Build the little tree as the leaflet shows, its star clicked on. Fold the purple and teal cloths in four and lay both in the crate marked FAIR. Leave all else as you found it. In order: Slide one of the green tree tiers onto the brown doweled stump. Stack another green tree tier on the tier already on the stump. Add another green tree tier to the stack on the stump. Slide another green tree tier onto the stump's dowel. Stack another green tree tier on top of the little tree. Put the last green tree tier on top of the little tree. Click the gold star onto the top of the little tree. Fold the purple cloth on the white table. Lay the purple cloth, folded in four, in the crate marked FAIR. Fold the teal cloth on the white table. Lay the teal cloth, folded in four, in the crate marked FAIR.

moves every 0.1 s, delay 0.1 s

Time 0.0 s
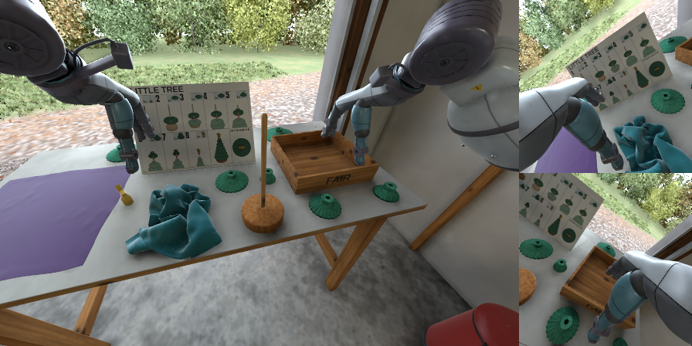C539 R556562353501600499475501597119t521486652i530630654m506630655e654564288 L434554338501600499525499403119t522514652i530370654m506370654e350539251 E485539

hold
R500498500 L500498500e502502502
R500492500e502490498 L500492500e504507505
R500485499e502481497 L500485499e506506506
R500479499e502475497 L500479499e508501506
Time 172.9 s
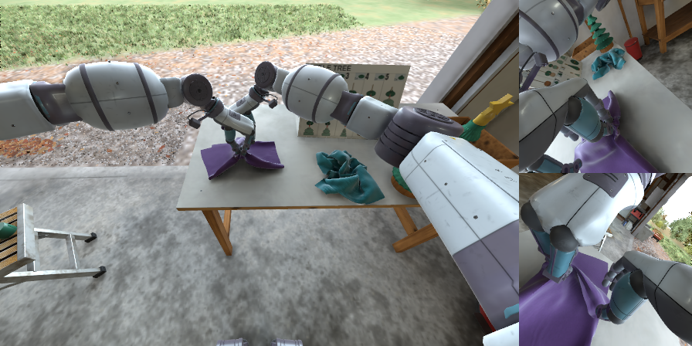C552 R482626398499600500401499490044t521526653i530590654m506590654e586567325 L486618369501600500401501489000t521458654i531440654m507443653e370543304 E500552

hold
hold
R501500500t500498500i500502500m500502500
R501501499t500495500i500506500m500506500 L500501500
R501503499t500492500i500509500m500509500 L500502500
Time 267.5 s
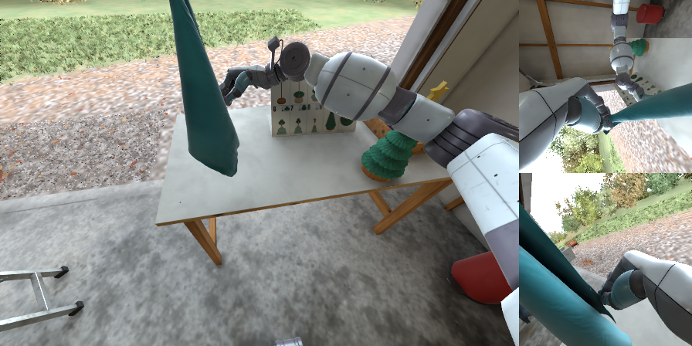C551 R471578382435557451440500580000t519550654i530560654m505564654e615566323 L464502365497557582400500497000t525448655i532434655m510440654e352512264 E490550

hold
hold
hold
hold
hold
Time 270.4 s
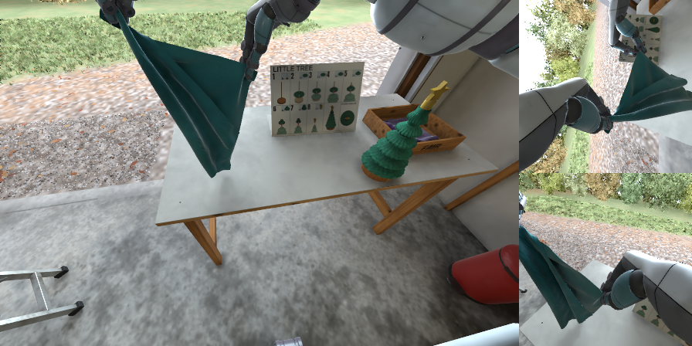C551 R496544369467593486465501594000t519550654i530561654m505564654e629528318 L436517353452583529454504411000t525448654i532434655m510441654e353502260 E490550

R504476489504505489500e489472504 L488512496497482494500
R504476488504505489500e490472503 L488512496497483495500
R504477488503505489500 L489512496497483495500
R504476489503505490500 L489511496497483495500
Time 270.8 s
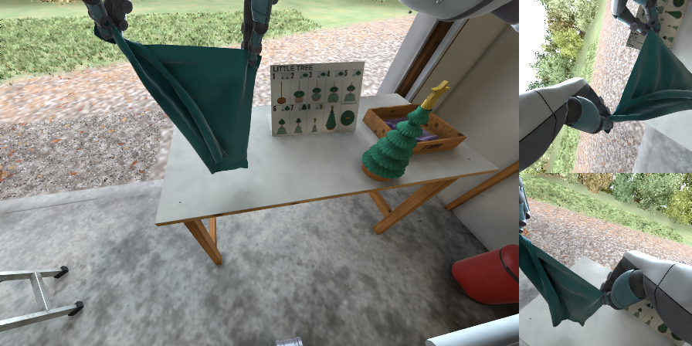C551 R498534365480598493472501596000t519551654i531561654m505564654e625516319 L432522351454588513477502403000t525448654i532433655m510441654e354502261 E490550

R504480491503505490500 L489511497497484495500
R503482492503504491500 L490509498498487496500
R502487494502503493500 L492507498499490497500e500498499
R502490495502502495500 L495505498499492498500
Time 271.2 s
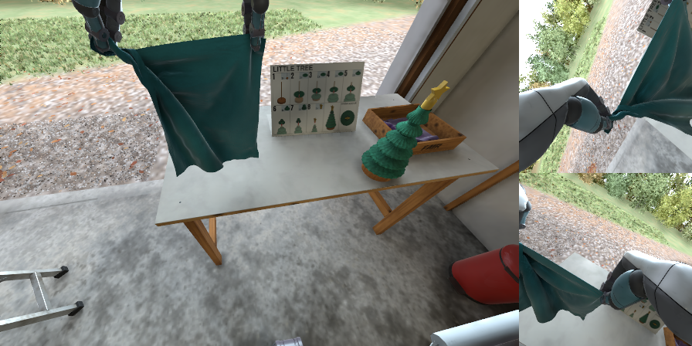C551 R500528363489599497477500597000t519551654i531561654m505564654e621509320 L428526349457590504492501400000t525447654i532433655m510441654e354502262 E490550

R501494497 L498502499
hold
hold
hold
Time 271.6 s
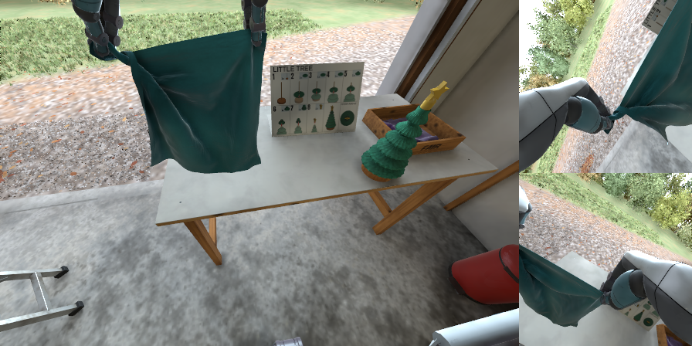C551 R500527362491600498477500597000t519551654i531561654m505564654e620507320 L428527349458591502496500400000t525447654i532433655m510441654e354502262 E490550

L499500500
hold
hold
hold
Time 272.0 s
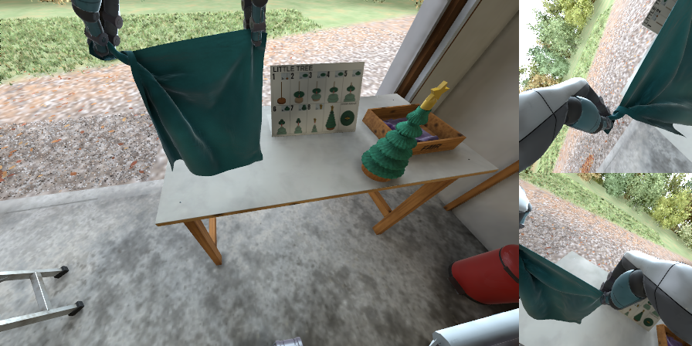C551 R500527362491600498477500597000t519551654i531561654m505564654e620507320 L428527349457590502496500400000t525447654i532433655m510441654e354502262 E490550

hold
hold
hold
hold
